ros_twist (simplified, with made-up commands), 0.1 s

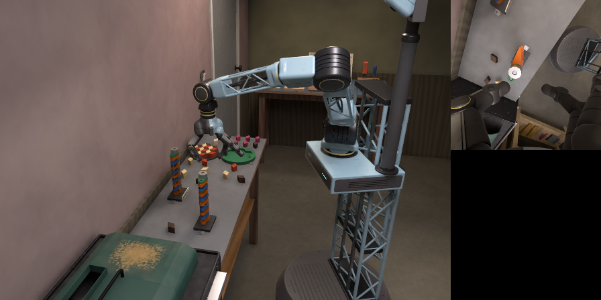R 644 94 327, 0 0 -100, -99 -14 0, 60, tips 0 -43 166, 30 125 157, 0 41 169, -30 124 157. Base. Camera 708 1483 1017, -8 -90 -43, -99 10 -2

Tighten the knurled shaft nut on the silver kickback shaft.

finished: true
